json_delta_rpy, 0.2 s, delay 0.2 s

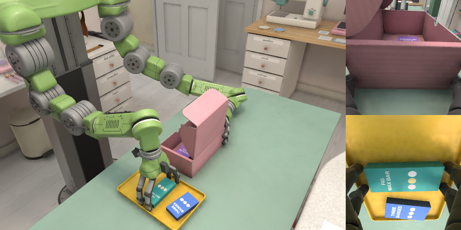R 596 -164 820, 12 0 -99, 3 100 0, 117, tips 19 -67 147, 18 67 147, -18 66 147, -18 -66 147. L 568 163 837, -1 -98 -18, -100 0 1, 126, tips 18 80 140, 18 -78 141, -18 -77 143, -18 80 141. Base. Camera 1004 -590 1517, -52 64 -57, 79 61 -3

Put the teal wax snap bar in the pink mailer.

{"right": {"position": {"x": 0.0, "y": 0.3, "z": -0.4}, "grip": 0.81, "thumb": {"thumb_x": 0.0, "thumb_y": 3.0, "thumb_z": 0.0}, "index": {"index_x": 0.0, "index_y": -4.8, "index_z": -0.1}, "middle": {"middle_x": 0.0, "middle_y": -2.1, "middle_z": 0.0}, "ring": {"ring_x": 0.0, "ring_y": 2.4, "ring_z": 0.0}}}
